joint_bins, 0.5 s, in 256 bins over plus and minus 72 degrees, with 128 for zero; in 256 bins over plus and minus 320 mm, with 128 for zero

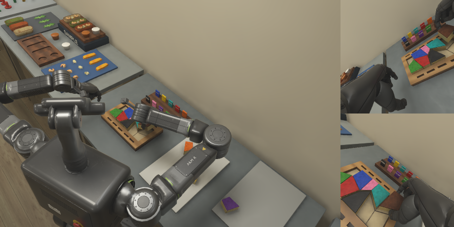R joints 101 21 -93 117 57 -86 107, 445 19 81, 2 18 -98, 100 -10 0, 30, tips 15 16 124, 15 76 126, 6 45 62, -10 43 56, -22 42 51. L joints 103 84 -86 133 75 -70 42, 393 298 114, 0 0 -100, -98 18 0, 38, tips 15 -10 124, 15 -83 126, 6 -44 74, -10 -40 66, -22 -39 60. Torso joints 253. Base. Camera -225 -393 986, 63 28 -73, 47 -88 6

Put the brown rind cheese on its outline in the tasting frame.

123 131 127 132 120 132 133 38 128 128 128 128 128 128 128 128 128 128 128 128 128 128 128 128 128 128 128 128 128 128 102 128 128 128 128 128 128 128 128 128 128 128 128 128 128 128 128 128 128 128
